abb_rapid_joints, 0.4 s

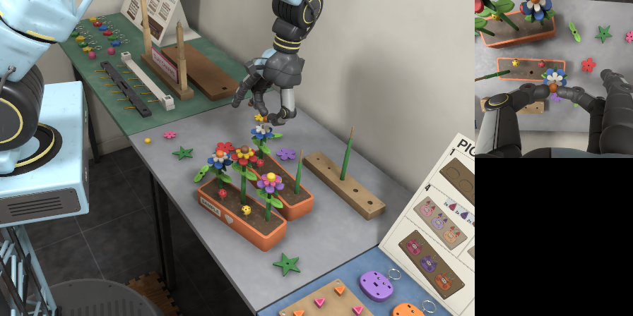R joints 1 33 21 112 -14 50 -79, 591 144 173, -21 -6 -98, -30 96 1, 10, tips 0 -19 158, 30 95 176, 0 14 160, -30 99 175. Torso joints 497. Camera 276 -736 794, 21 75 -63, 97 -25 2
MoveAbsJ [1.3,33.4,20.8,111.6,-14.2,50.2,-79.3], vmax, fine, tool0;
g_MoveTo 10.2;
Set_thumb [0.0,-19.1,157.9];
Set_index [30.3,94.8,176.5];
Set_middle [0.0,14.4,159.9];
Set_ring [-30.3,99.3,174.9];
Set_torso [497.4];

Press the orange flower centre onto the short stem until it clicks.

MoveAbsJ [0.7,33.8,20.6,112.1,-14.4,50.4,-78.6], vmax, fine, tool0;
g_MoveTo 0.0;
Set_thumb [0.0,-14.1,155.0];
Set_index [30.3,94.4,176.6];
Set_middle [0.0,6.4,155.9];
Set_ring [-30.3,99.1,175.0];
